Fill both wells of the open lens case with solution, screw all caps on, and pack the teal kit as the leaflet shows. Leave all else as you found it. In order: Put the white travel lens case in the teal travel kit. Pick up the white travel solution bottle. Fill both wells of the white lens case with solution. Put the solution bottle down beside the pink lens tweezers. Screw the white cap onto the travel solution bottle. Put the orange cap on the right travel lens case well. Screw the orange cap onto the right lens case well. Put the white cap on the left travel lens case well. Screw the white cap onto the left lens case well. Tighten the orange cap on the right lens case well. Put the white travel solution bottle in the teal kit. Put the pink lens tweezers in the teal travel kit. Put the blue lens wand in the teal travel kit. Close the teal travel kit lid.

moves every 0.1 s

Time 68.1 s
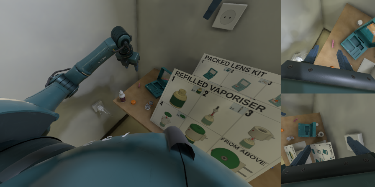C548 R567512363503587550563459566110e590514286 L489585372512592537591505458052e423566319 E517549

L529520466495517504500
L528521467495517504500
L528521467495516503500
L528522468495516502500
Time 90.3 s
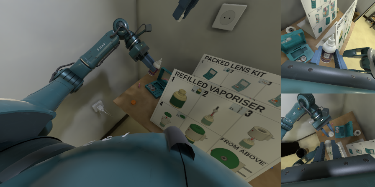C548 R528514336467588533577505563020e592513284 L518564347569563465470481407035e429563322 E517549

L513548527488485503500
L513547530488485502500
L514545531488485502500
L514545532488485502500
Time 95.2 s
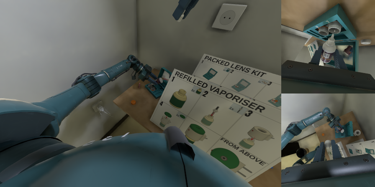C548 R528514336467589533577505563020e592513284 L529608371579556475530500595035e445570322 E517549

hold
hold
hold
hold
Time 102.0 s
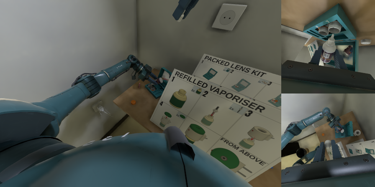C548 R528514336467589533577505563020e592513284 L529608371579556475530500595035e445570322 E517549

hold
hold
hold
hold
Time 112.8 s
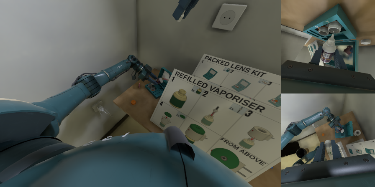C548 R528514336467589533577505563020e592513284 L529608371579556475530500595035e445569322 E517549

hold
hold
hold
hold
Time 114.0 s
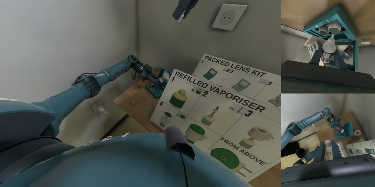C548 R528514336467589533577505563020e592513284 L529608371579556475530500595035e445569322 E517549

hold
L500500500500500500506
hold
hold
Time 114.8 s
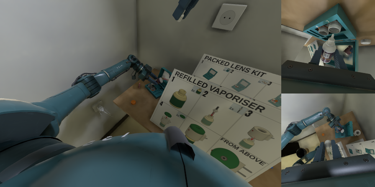C548 R528514336467589533577505563020e592513284 L529608371579556475530500595035e445569322 E517549

hold
hold
hold
hold
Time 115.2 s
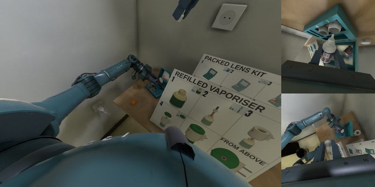C548 R528514336467589533577505563020e592513284 L529608371579556475530500595035e445569322 E517549

hold
hold
hold
L500500500500500500505
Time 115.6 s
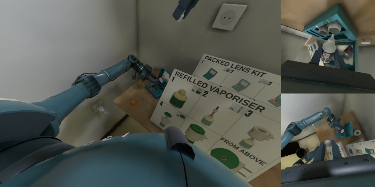C548 R528514336467589533577505563020e592513284 L529608371579556475530500595035e445569322 E517549

hold
hold
hold
hold
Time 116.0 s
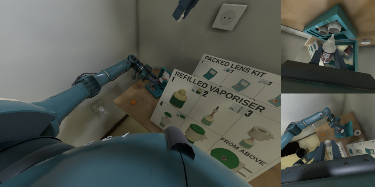C548 R528514336467589533577505563020e592513284 L529608371579556475530500595035e445569322 E517549

hold
hold
hold
L500500500500500499504
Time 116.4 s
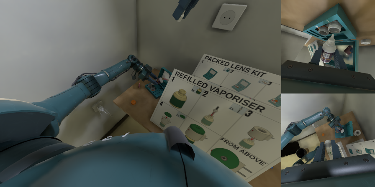C548 R528514336467589533577505563020e592513284 L529608371579556475530500595035e445569322 E517549

hold
hold
hold
hold
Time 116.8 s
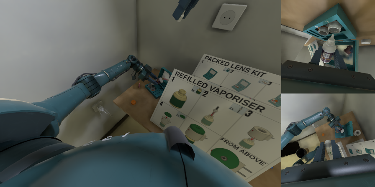C548 R528514336467589533577505563020e592513284 L529608371579556475530499595035e445570322 E517549

hold
hold
hold
hold
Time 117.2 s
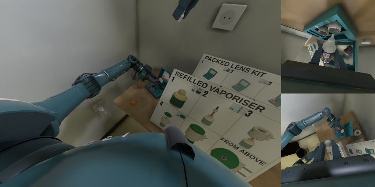C548 R528514336467589533577505563020e592513284 L529608371579556475530499595035e445570322 E517549

hold
hold
hold
L500500500500500500492
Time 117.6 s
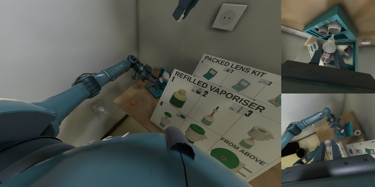C548 R528514336467589533577505563020e592513284 L529608371579556475530499595035e445570322 E517549

hold
hold
hold
hold
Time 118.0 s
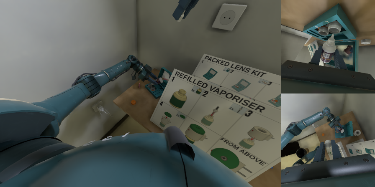C548 R528514336467589533577505563020e592513284 L529608371579556475530499595035e445570322 E517549

hold
hold
hold
hold
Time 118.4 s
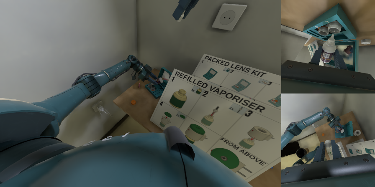C548 R528514336467589533577505563020e592513284 L529608371579556475530499595035e445570322 E517549

hold
hold
L499499500500500500508
hold
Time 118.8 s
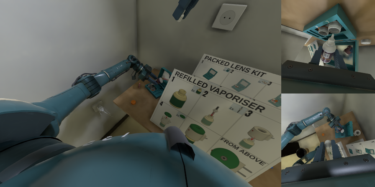C548 R528514336467589533577505563020e592513284 L529608371579556475530499595035e445570322 E517549

L500500500
hold
hold
hold
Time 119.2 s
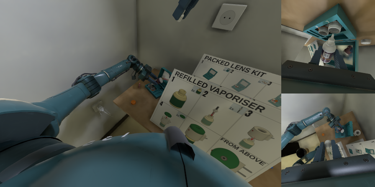C548 R528514336467589533577505563020e592513284 L529608371579556475530499595035e445570322 E517549

hold
hold
L504499493
L509499485
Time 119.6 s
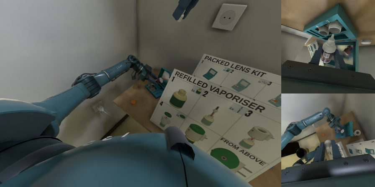C548 R528514336467589533577505563020e592513284 L529608371579556475530499595035e444570322 E517549

L511500481
L510500483
L506500490
L502500496
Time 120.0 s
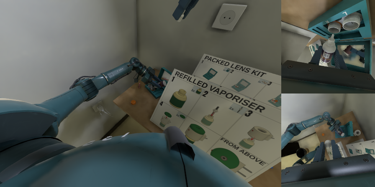C548 R528514336467588533577505563020e592513284 L534608364579556475530499595035e442573320 E517549

hold
hold
L500500500500500500504
hold
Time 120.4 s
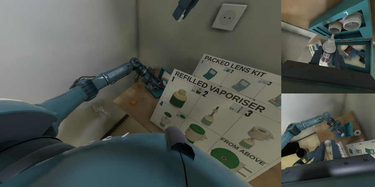C548 R528514336467589533577505563020e592513284 L534608363579556475530500595035e441573320 E517549

hold
hold
hold
L500499500500500500492
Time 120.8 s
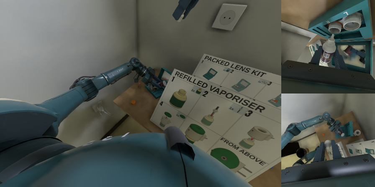C548 R528514336467589533577505563020e592513284 L534608363579556475530500595035e441573320 E517549

hold
hold
hold
L500500501500500500490
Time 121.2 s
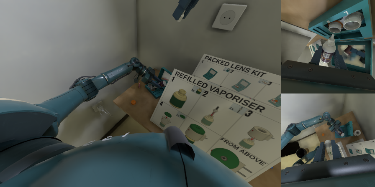C548 R528514336467589533577505563020e592513284 L534608363579556475530500595035e441573320 E517549

hold
hold
hold
hold
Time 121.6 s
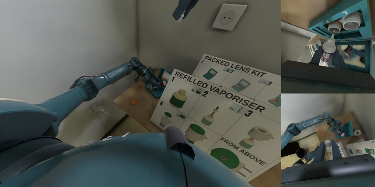C548 R528514336467589533577505563020e592513284 L534608364579556475530500595035e442572320 E517549

hold
hold
hold
hold
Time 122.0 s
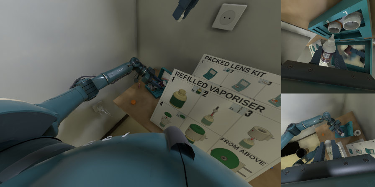C548 R528514336467589533577505563020e592513284 L534608364579556475530500595035e442572320 E517549

hold
hold
hold
hold
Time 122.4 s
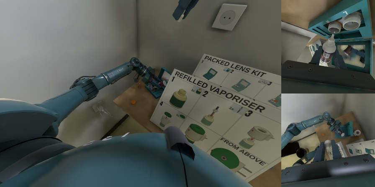C548 R528514336467589533577505563020e592513284 L534608364579556475530500595035e442572320 E517549

hold
hold
hold
L500500500500500500508
